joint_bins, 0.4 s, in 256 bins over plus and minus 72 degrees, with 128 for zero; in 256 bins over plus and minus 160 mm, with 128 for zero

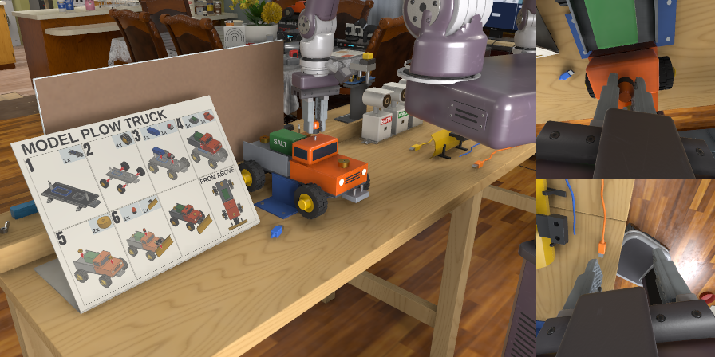R joints 28 30 31 108 2 12 17, 351 -340 970, 1 0 -100, -73 -69 -1, 66. L joints 12 13 52 96 0 19 -10, 369 253 989, 0 0 -100, 3 -100 0, 20. Torso joints 842. Base. Camera -576 747 1329, 85 -34 -40, -38 -93 -2

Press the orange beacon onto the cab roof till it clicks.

128 128 128 128 128 128 128 178 128 129 129 128 128 125 128 1 128 128 128 128
